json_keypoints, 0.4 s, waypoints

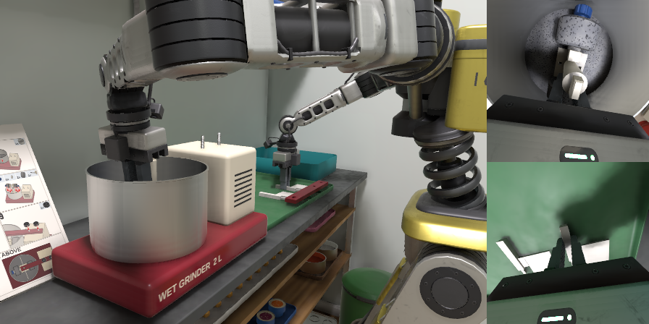R 465 -364 18, 0 0 -100, -2 -100 0, 13. L 432 324 156, 1 -14 -99, -100 0 -1, 17. Base. Camera -46 781 348, 50 -84 -20, -86 -51 3
{"right": {"points": [464.4, -364.1, 138.2, 464.9, -347.6, 18.2, 464.2, -380.7, 18.2]}, "left": {"points": [431.5, 341.4, 275.0, 413.9, 324.4, 156.1, 450.8, 324.5, 156.4]}, "base": [0.0, 0.0, 0.000]}

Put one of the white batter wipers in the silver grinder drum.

{"right": {"points": [464.2, -363.7, 143.8, 464.7, -353.7, 23.8, 464.3, -373.7, 23.8]}, "left": {"points": [431.4, 341.0, 275.8, 422.2, 324.4, 156.9, 442.2, 324.4, 157.1]}}
